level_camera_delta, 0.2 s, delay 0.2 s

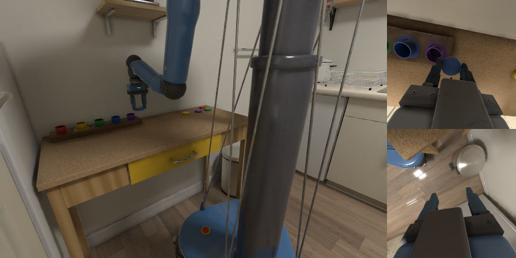R 405 258 1105, -3 99 9, -30 -10 95, 70. L -296 231 953, -4 100 7, 82 -1 58, 47. Base. Camera 1078, -1 36 93, 100 2 0

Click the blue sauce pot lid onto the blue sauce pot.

R500500500 L431498460500500501494
